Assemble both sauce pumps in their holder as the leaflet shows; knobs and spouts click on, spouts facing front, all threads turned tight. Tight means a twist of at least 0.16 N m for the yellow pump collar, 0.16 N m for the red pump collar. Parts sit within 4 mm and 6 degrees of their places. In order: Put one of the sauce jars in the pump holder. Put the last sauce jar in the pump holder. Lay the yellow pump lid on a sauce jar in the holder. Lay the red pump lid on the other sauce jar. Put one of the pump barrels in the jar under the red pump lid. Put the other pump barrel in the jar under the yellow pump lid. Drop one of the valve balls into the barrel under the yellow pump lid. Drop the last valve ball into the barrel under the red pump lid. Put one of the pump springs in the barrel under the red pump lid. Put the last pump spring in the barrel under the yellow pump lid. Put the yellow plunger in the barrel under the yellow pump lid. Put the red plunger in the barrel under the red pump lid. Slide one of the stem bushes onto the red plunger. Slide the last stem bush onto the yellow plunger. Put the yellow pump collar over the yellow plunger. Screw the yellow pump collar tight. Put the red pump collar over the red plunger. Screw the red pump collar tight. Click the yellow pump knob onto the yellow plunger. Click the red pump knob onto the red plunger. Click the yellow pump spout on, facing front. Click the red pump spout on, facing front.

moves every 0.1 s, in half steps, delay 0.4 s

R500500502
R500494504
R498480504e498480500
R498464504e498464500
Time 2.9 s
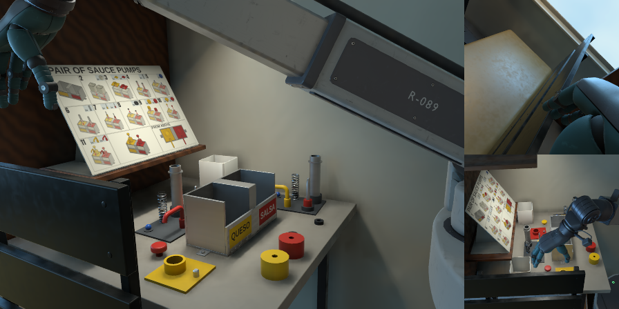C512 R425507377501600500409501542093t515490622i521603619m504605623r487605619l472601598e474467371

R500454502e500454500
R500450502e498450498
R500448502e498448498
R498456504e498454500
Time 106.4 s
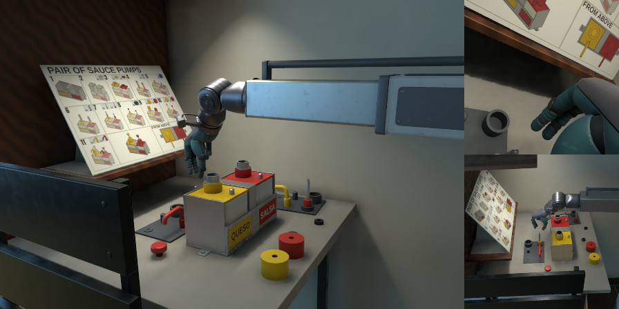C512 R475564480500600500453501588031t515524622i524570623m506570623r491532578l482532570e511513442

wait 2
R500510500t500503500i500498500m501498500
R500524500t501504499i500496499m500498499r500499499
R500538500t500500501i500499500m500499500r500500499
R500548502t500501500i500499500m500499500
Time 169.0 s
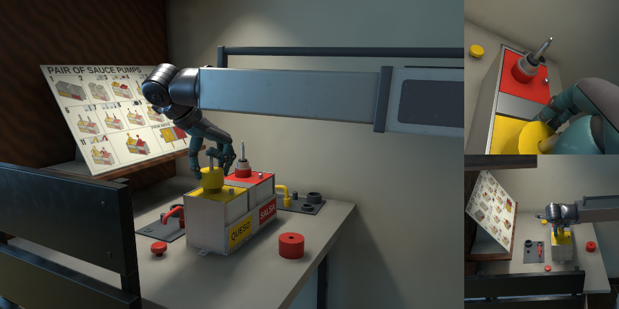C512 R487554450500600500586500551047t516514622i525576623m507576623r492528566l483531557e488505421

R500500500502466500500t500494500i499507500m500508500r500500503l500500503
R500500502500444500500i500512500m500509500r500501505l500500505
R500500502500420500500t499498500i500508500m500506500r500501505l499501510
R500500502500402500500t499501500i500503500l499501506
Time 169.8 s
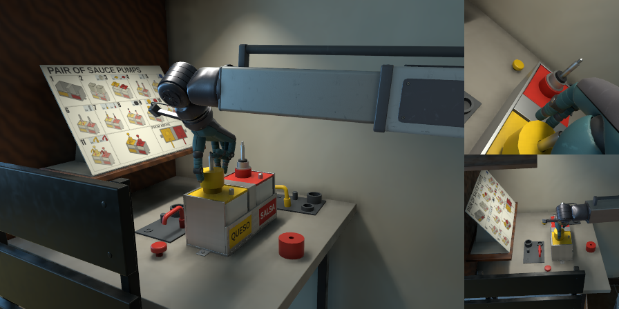C512 R487555450500600499547501588064t515507622i524587623m507586623r492529572l482531564e497505414

R500498502500394502500r499501503
R500500502500394502500
R498500502500396502500
R498498502498396502500
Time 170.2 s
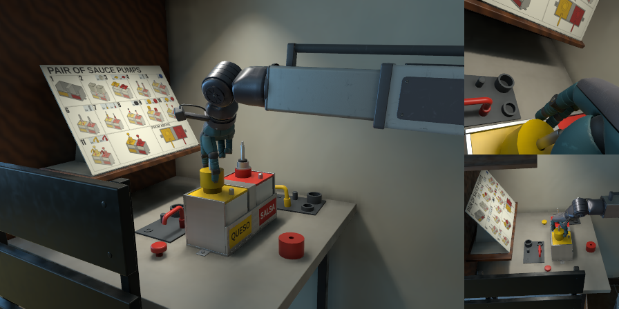C512 R487555450501600499470501595062t515509622i524586623m507586623r492530575l482532567e518505412

R498498502498394500500
R498500502498394500500
R498500500498402502500
R500498500498416502500
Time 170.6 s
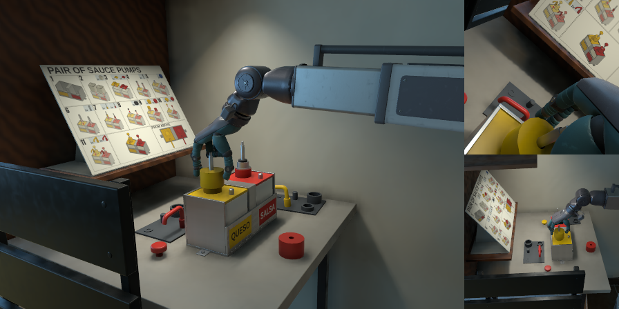C512 R487555449501600500407501536062t515509622i524586623m507586623r491531578l481532570e533505427

R500498502498438500500
R498500502498458498500
R500500502498480498500
R500500502498494500500
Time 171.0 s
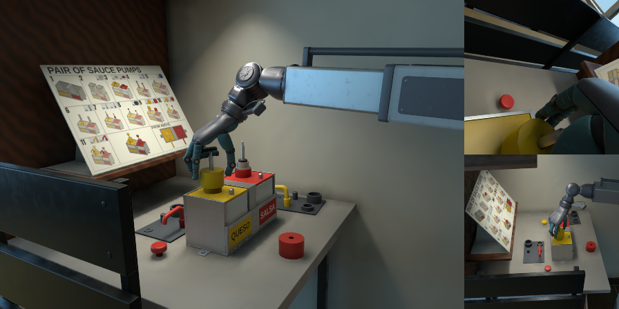C512 R486554449500600501404500472062t515509622i524586623m507586623r491531578l481532570e531505441

hold
hold
Rt500502500m500498500
R500500500500502498500t500505500i500497500m500495500
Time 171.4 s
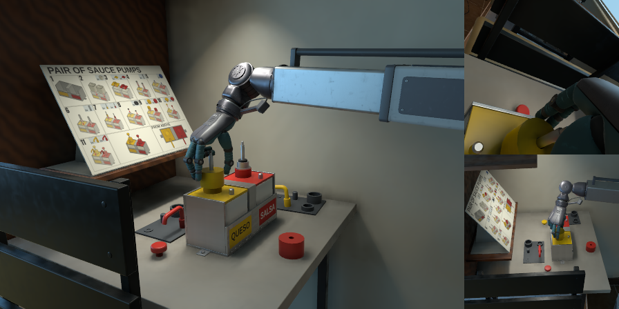C512 R486554449500600501415500448062t515509622i524586623m507586623r491531578l481532570e527505449

R500500500500504500500m500495500
R498500500500504500500i500497500m500495500
Ri500498500m500495500
R500500502500504500500t500502500i500498500m500494500
R500500502500512500500i500498500m500494500
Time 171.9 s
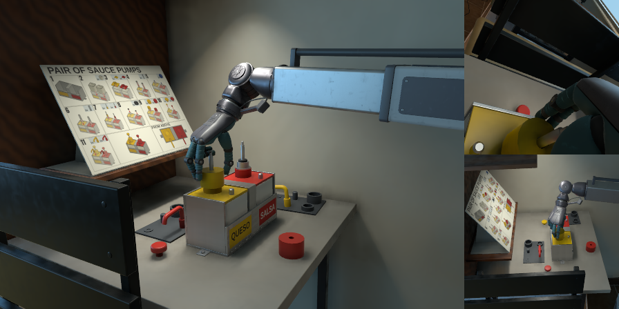C512 R487554449500600500414500449055t515512622i524583623m507582623r491531578l481532570e527505449

R500500500500524500500t500503500i500498500m500499500
R498500500500544500500t500499499
R498500502500566500500i500498499
R500500500500584502500i500498500
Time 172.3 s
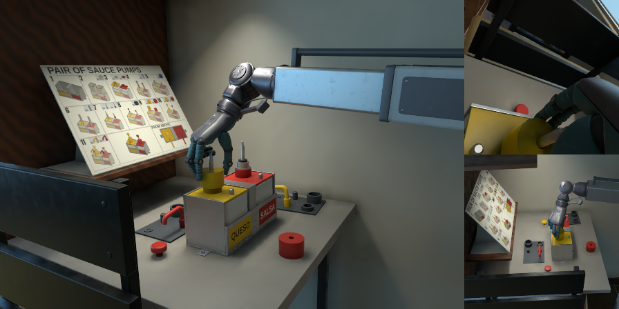C512 R486554449500600500412500453050t515514623i524581623m507578624r491531578l481532570e528505449

R500500500500598502500i500496500
R498498502500602502500t501499500i500495500
R498498502502602502500t501503500i500499500m500497499
R498498500502604500500t502513499i499496500m500493498r500499497l501499498
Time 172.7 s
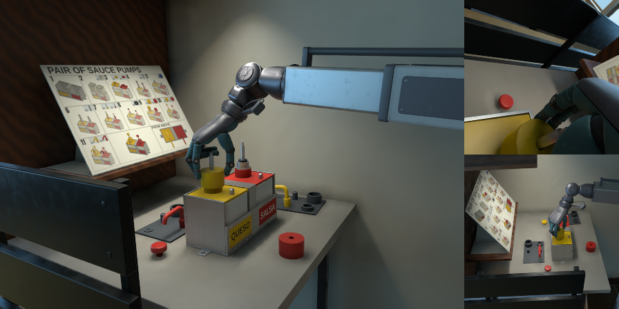C512 R486554450501600500401501489051t514513622i524579623m507579624r491531578l481532570e531505442

R498498500502604500500t502521496i499492499m499489497r500499496l502499496
R496498502502604500500t503522496i499490499m499489497r500499496
R496498502502604500500t503523495i499488499m500487497r500499496l502500496
R498498504502604500500r500499496l502500496
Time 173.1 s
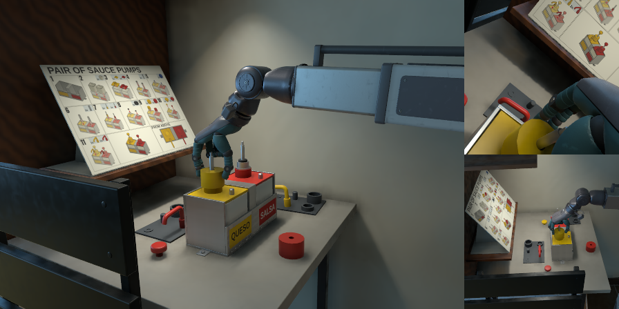C512 R487555450500600499421501561050t514512622i524577623m507577623r491531578l481532570e532506424

R500498504502604500500r500499496
R498500502500604500500r500499496l501499496
R498500502500602498500r500499496l500499496
R498498500500592498500
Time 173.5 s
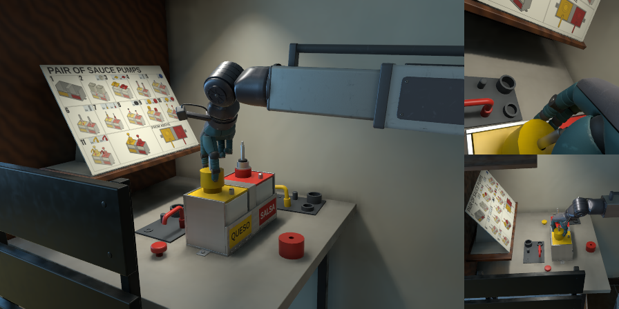C512 R487555450500600499497501600047t514514622i524576623m507576623r491530573l483531564e514506411

R498498500500578498500i498489498r500499496l500500498
R500500502498556498500t504522495r500500496l500501498
R500500502498536498500
R500498502500518498500
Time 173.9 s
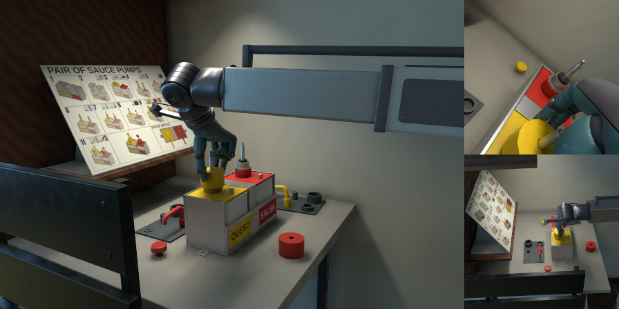C512 R487555450499600500566500575047t513515622i524576623m507577623r491528569l483530559e495505416

Rr500500497
hold
hold
hold
